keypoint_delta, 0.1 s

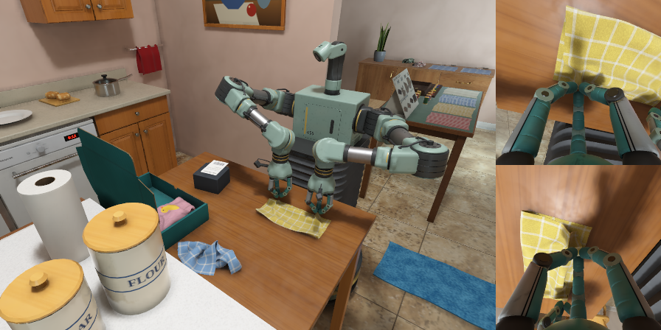R 110 662 930, 0 100 0, 79 0 62, 4, tips 0 -10 147, 8 5 147, -8 5 146. L 245 662 832, 0 100 0, -98 0 -21, 4, tips 0 10 146, 9 -5 147, -9 -5 146. Base. Camera 710, -1 50 87, 100 1 0

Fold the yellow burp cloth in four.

R499500498495500497503500504t500496500i504502500m496502500 L501500501t500500500i500500500m500500500 B500500500
